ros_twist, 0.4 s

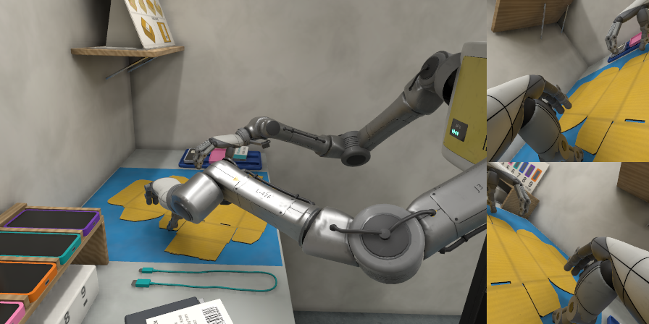R 736 -347 895, 45 21 -87, 78 37 50, 66, tips 12 10 134, 25 92 135, 6 93 135, -11 93 131. L 816 -43 894, 29 -41 -87, -50 71 -50, 66, tips 12 -9 134, 25 -92 136, 6 -92 135, -11 -93 131. Base. Camera 633 731 1316, -1 -94 -34, -100 0 3

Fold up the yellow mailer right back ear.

right_twist: {linear: {x: -0.002, y: -0.001, z: -0.021}, angular: {x: 0.00, y: 0.00, z: 0.00}}
right_gripper: {position: 0.066}
right_thumb: {thumb_x: 0.000, thumb_y: 0.000, thumb_z: 0.000}
right_index: {index_x: 0.000, index_y: 0.000, index_z: 0.000}
right_middle: {middle_x: 0.000, middle_y: 0.000, middle_z: 0.000}
right_ring: {ring_x: 0.000, ring_y: 0.000, ring_z: 0.000}
left_twist: {linear: {x: -0.002, y: -0.001, z: -0.022}, angular: {x: 0.00, y: 0.00, z: 0.00}}
left_gripper: {position: 0.067}
left_thumb: {thumb_x: 0.000, thumb_y: 0.000, thumb_z: 0.000}
left_index: {index_x: 0.000, index_y: 0.000, index_z: 0.000}
left_middle: {middle_x: 0.000, middle_y: 0.000, middle_z: 0.000}
left_ring: {ring_x: 0.000, ring_y: 0.000, ring_z: 0.000}
cmd_vel: {linear: {x: 0.000, y: 0.000}, angular: {z: 0.000}}
